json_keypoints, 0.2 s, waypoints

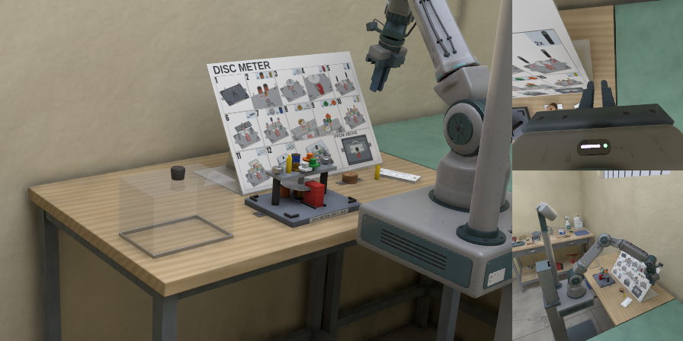R 599 -291 206, 25 0 -97, 1 -100 0, 13. Base. Camera -815 1323 631, 73 -61 -31, -63 -78 5
{"arm": {"points": [568.9, -291.0, 321.7, 599.2, -274.7, 205.6, 599.5, -307.8, 205.7]}, "base": [0.0, 0.0, 0.000]}

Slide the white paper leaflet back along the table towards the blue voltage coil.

{"arm": {"points": [579.9, -308.9, 320.5, 610.7, -292.9, 204.4, 611.0, -326.1, 204.6]}}
